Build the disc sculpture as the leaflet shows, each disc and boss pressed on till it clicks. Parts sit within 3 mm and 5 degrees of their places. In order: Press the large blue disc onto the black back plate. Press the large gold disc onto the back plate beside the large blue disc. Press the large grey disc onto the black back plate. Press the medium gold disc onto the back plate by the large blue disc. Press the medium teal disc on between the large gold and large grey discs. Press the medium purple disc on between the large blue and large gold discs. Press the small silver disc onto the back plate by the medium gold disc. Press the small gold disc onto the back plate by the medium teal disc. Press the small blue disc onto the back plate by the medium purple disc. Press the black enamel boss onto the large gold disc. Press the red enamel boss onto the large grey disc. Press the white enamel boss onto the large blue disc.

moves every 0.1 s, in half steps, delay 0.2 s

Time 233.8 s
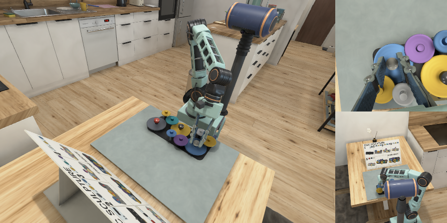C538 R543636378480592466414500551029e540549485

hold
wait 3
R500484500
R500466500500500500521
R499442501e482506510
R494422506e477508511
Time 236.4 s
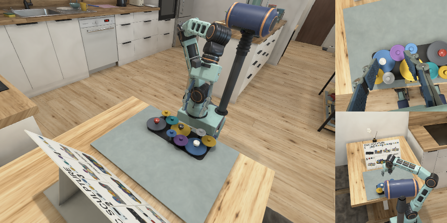C538 R534601387480592466414500551060e529554496

done
